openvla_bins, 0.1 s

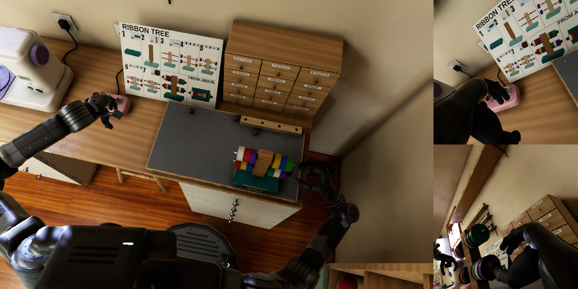R 281 100 961, -96 -25 10, 20 -92 -34, 30, tips 15 24 124, 23 70 126, 6 69 125, -10 41 65, -22 40 58. L -369 -98 988, 0 39 92, 3 92 -39, 58, tips 15 -10 124, 24 -83 125, 6 -83 126, -10 -40 66, -21 -39 59. Base. Camera 1059, 0 -39 -92

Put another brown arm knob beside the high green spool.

126 112 121 122 133 126 79 128 128 128 128 128 128 128 128 128 128 128 128 128 128 128 128 128 128 128 128 128 154 128 128 128 128 128 128 128 128 128 128 128 128 128 128 128 128 128 128
